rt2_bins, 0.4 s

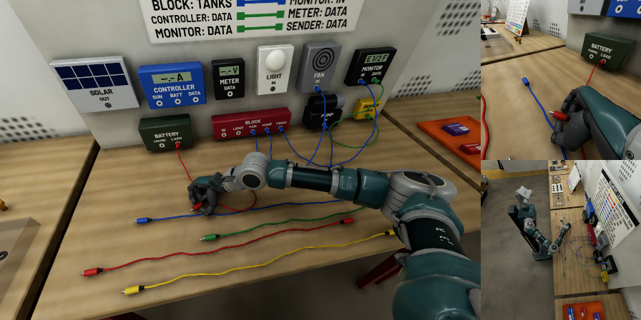R 474 35 -1, -28 46 -84, 85 53 1, 12, tips 17 28 106, 17 66 107, 7 43 74, -10 40 65, -21 39 60. Base. Head -12 45. Camera 131 -20 521, 69 -15 -71, -21 -98 0

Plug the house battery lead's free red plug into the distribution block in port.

0 128 128 128 128 128 128 243 128 128 128 129 124 128 128 128 128 128 128 128 128 128 128 128 128 128 128 128
